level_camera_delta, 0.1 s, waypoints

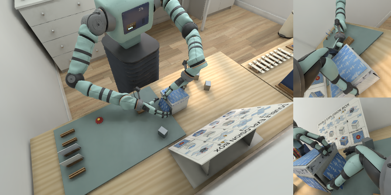R 45 691 452, 84 33 43, 46 -2 -89, 81, tips 13 -17 100, 18 95 101, 3 96 102. L 106 645 494, 0 100 0, 88 0 48, 81, tips 13 21 96, 18 -102 97, 3 -100 99. Base. Camera 740, -5 80 60, 100 7 0

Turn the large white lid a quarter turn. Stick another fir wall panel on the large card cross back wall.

R492502500500500500500t500500500i500501500m500500500 L500502499500499500499t500501499i500504502m500501500 B500499500
